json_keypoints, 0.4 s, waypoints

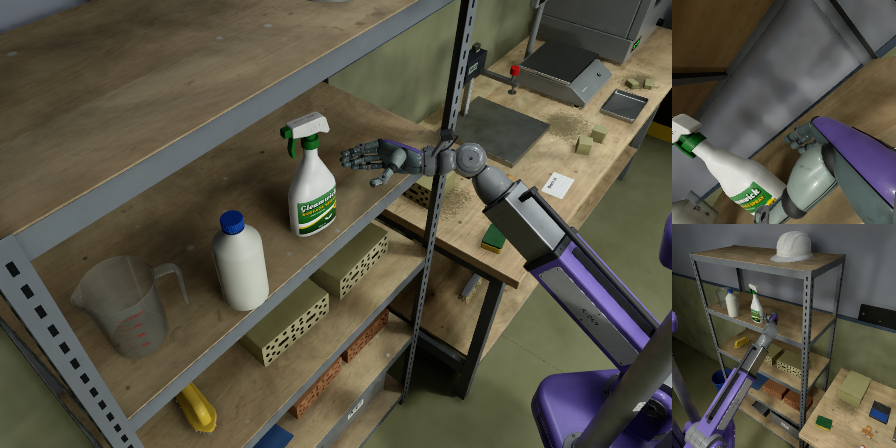R 414 605 570, -49 87 -9, 87 49 0, 90, tips 15 -5 122, 21 99 120, 4 101 122, -13 101 119, -28 99 100. Camera -466 726 1300, 70 -6 -71, -8 -100 -1
{"arm": {"points": [472.5, 500.9, 580.2, 365.7, 577.8, 569.6, 461.8, 632.1, 569.6], "thumb": [15.1, -5.2, 122.0], "index": [21.3, 99.5, 120.2], "middle": [4.0, 100.9, 122.5], "ring": [-12.5, 101.3, 119.5], "little": [-28.4, 98.8, 100.0]}}

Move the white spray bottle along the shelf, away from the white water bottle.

{"arm": {"points": [451.5, 541.2, 579.2, 344.5, 617.8, 568.6, 440.1, 672.3, 568.6], "thumb": [15.4, -5.0, 121.7], "little": [-28.4, 98.7, 99.4]}}
